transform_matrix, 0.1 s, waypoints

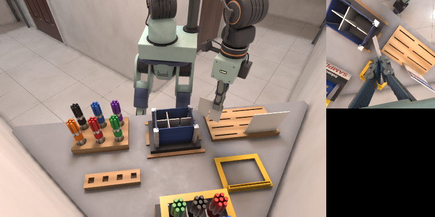R 446 235 194, 1 1 -100, -90 43 0, 2. Base. Camera 887 119 625, -68 -9 -73, -13 99 0
matrix: -0.432 -0.902 0.005 0.446 -0.902 0.432 0.008 0.235 -0.009 -0.001 -1.000 0.194; gripper: 0.002
base: 0.000 0.000 0.000

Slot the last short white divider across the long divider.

matrix: -0.675 -0.738 0.000 0.451 -0.738 0.675 -0.001 0.195 0.000 0.000 -1.000 0.224; gripper: 0.000
base: -0.001 0.000 0.000
